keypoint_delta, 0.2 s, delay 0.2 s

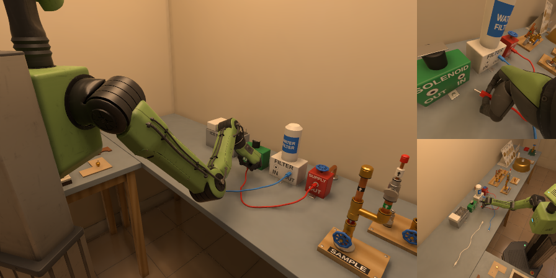R 173 525 893, -4 95 31, 92 15 -35, 3, tips 18 34 106, 18 58 108, 7 45 63, -10 43 55. Base. Camera 567, 0 40 92, 100 0 0

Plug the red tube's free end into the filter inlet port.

R533494468531502499517500493t500505497i501493496m500500500r500500500 B500500500
